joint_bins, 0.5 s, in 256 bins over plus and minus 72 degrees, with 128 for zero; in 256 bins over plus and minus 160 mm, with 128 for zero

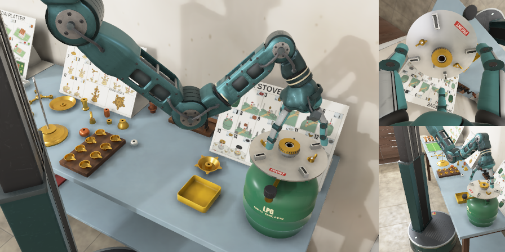R joints 17 38 97 -17 -99 -160, 557 -176 330, 0 1 -100, -71 70 1, 148, tips 0 -82 153, 72 42 153, -72 41 153. Torso joints 772. Base. Camera 36 -788 928, 28 74 -61, 94 -35 0

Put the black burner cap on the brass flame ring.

126 126 131 128 126 128 238 128 137 128 122 124 128 134 124 128 128 128 128 128
